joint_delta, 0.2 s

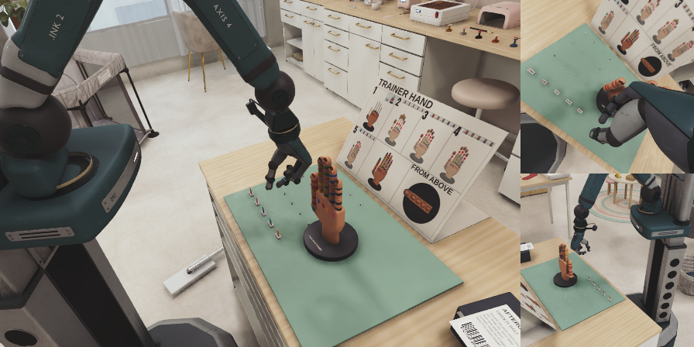R joints -15 34 119 20 -7, 454 117 189, -45 -20 -87, 81 32 -49, 7, tips 19 19 124, 20 42 116, 5 40 64. Torso joints 718. Base. Camera 465 -512 685, -7 81 -58, 99 0 -12

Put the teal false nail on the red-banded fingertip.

R457568494433544501t500500500i500500500m500500500 B500500500
